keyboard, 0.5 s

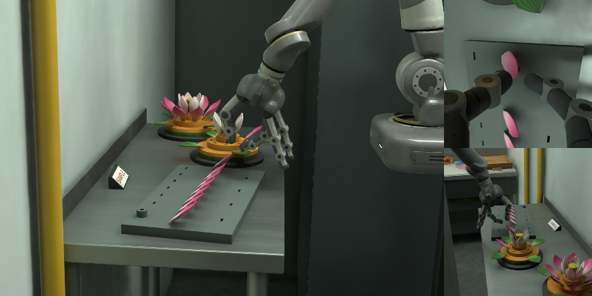R 52 423 1737, -36 90 23, 88 41 -22, 13, tips 0 -19 176, 30 124 157, 0 17 179, -30 125 157. Base. Camera 527, 1 25 97, 100 -2 0

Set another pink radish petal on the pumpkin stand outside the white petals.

> a10 f24 w6 x10 thumb 0 5 0 middle 0 -6 0
